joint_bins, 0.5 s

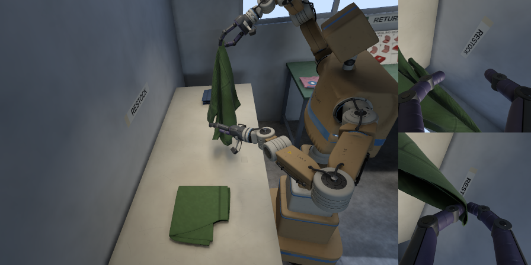R joints 146 0 -98 52 -74 17 116, 529 -40 1474, 76 26 -60, 44 48 76, 0, tips 0 -6 147, 0 10 148. L joints 78 70 -84 128 -9 -31 -51, 521 230 1203, 87 -45 -21, 43 49 76, 59, tips 0 38 146, 0 -38 146. Torso joints 586. Base. Camera 351 953 1790, 26 -73 -63, -96 -24 -11

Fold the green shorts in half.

125 127 130 132 129 116 175 0 128 128 128 128 128 128 90 110 112 132 199 115 141 120 128 128 128 128 128 128 129 128 128 128
